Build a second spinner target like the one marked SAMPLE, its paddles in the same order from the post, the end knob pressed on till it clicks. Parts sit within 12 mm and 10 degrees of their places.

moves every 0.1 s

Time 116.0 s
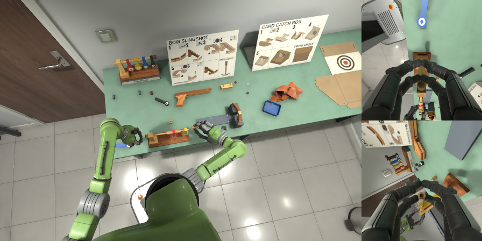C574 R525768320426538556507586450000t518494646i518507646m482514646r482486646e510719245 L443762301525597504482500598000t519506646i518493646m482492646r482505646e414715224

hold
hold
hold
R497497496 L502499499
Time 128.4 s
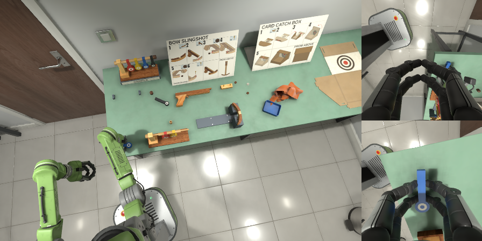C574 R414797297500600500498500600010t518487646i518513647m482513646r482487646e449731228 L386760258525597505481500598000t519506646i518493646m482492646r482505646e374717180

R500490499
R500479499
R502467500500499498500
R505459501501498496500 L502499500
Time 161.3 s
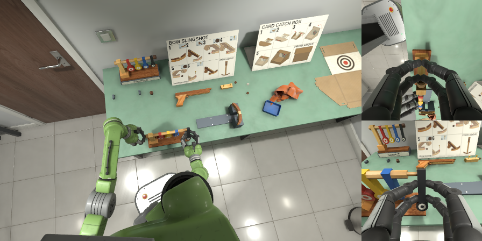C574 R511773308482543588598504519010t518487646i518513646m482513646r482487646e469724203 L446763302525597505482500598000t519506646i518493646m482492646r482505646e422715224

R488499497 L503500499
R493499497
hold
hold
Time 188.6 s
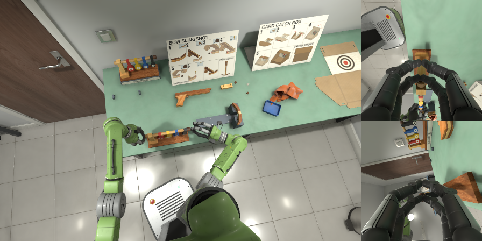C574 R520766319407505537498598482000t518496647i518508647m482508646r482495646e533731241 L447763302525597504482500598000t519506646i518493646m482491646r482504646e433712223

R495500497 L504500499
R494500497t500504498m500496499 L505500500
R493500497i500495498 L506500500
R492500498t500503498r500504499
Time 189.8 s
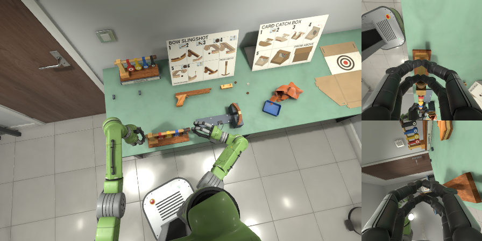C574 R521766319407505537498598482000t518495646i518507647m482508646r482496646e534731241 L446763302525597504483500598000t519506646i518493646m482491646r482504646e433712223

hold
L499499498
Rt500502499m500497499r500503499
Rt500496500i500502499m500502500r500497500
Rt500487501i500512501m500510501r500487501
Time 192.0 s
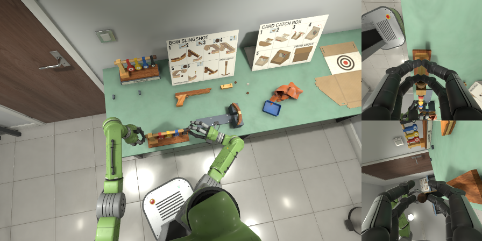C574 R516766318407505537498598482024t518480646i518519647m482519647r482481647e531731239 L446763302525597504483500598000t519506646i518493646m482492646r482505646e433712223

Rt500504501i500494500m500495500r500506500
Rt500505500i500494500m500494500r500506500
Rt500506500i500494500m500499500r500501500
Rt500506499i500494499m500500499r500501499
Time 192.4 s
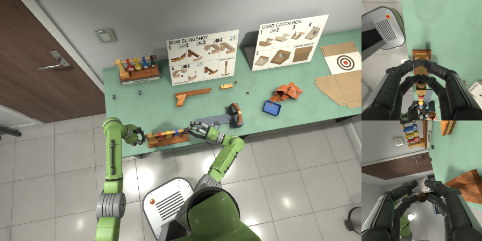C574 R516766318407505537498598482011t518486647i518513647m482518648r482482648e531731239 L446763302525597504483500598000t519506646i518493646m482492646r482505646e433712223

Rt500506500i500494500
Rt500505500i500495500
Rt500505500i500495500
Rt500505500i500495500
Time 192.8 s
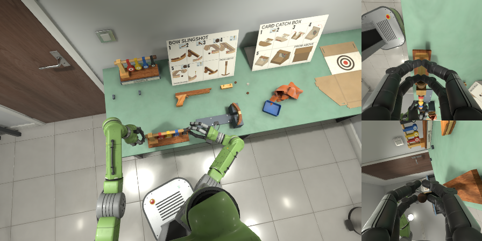C574 R516766318407505537498598482000t518492647i518507647m482519647r482483647e531731239 L446763302525597504483500598000t519506646i518493646m482492646r482505646e433712223

Rt500502498i500496498m500495498r500505498
Rt500506497i500490495m500489496r500512496
Rt500504497i500492496m500491497r500510497
Rt500502499i500497498m500495499r500505498
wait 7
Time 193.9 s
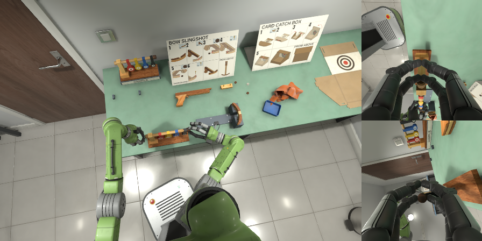C574 R516766318407505537498598482000t518493646i518506646m482518647r482484646e531731239 L446763302525597504483500598000t519506646i518493646m482492646r482505646e433712223

hold
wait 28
R501499499
R502499499
R503499499
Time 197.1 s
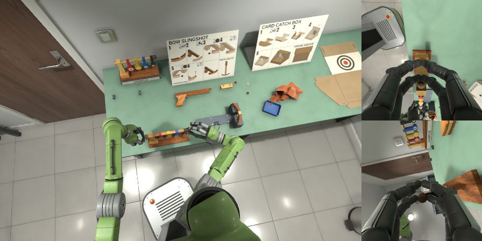C574 R516766318407505537498598482000t518493646i518506646m482518647r482484646e531731239 L446763302525597504483500598000t519506646i518493646m482492646r482505646e433712223

R503500499
hold
hold
R500499499
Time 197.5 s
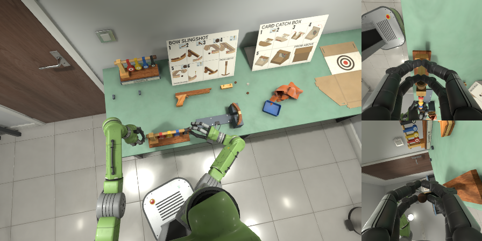C574 R517766318407505537498598482000t518493646i518506646m482518647r482484646e531731239 L446763302525597504483500598000t519506646i518493646m482492646r482505646e433712223

hold
hold
hold
Li500504499m500503499
hold
Li500504498m500503498
hold
hold
hold
Lm500503499
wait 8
Rt500501500i500498499m500496499r500504499 Lt500499499i500502499m500502499r500498499
Rt500492501i500508501m500502500r500497500 Lt500510501i500492501m500492501r500509501
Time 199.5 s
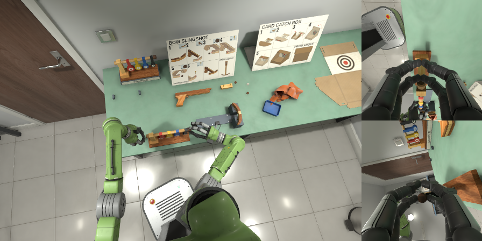C574 R517766318407505537498598482000t518492646i518506646m482518647r482484646e531731239 L446763302525597504483500598000t519506646i518493646m482491646r482505646e433712223

Rt500480501i500521501m500511500r500488500 Lt500523501i500478501m500479501r500524501
Rt500476500i500526501m500514500r500484500 Lt500527501i500473501m500475501r500529501
Rm500512500
Lr500511500
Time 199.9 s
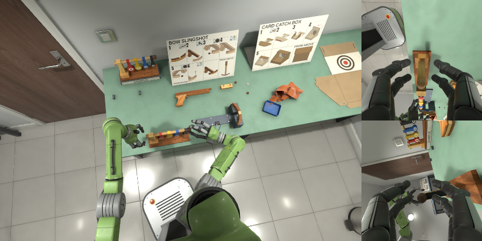C574 R517766318407505537498598482046t518468647i518531647m482531647r482469647e531731239 L446763302525597504483500598050t519533647i518467647m482468647r482532647e433712223

Li500497500
Lt500500499m500499500
Lt500499500
Lm500501500
R502499498 L498498498i500501499r500499500
R509499498 L492495498
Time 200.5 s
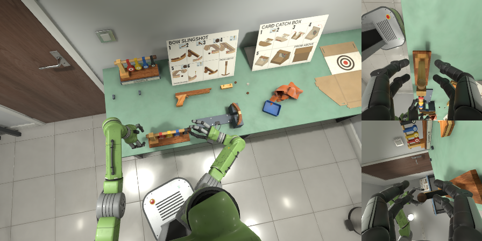C574 R518766318407505537498598482050t518467646i518533647m482533647r482467647e531731239 L446762302525597504483500598051t519534647i518467647m482466647r482534647e433712223

R517498498 L486493496
R525498499 L479492495
R528498501 L476493494
R529498502 L474494494
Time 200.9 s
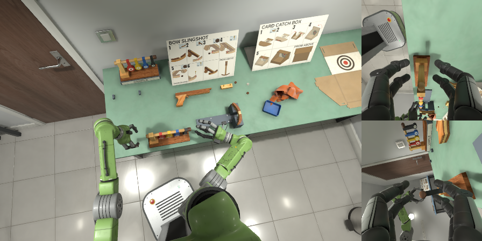C574 R528766318407505537498598482050t518467646i518533647m482533647r482467647e537730243 L437760300525597504482500598051t519534647i518467646m482467647r482533647e430711222

R523499502 L479496495
R513499500 L488499496
hold
L499499498
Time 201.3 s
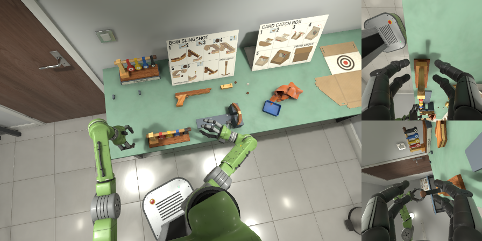C574 R533766319407505537498598482050t518467646i518533647m482533647r482467647e542728247 L433759300525597504483500598051t519534647i518467646m482467647r482533647e428711221

hold
hold
hold
hold
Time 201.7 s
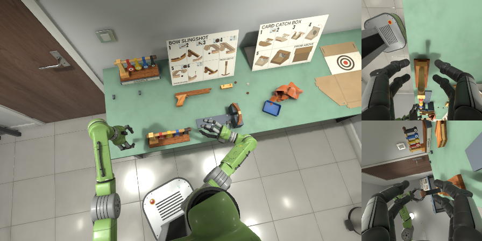C574 R533766319407505537498598482050t518467646i518533647m482533647r482467647e542728247 L433759300525597504483500598051t519534647i518467646m482467647r482533647e428711221

hold
hold
hold
hold
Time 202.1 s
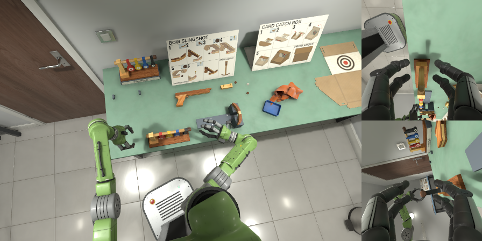C574 R533766319407505537498598482050t518467646i518533647m482533647r482467647e542728247 L433759300525597504483500598051t519534647i518467646m482467647r482533647e428711221

done
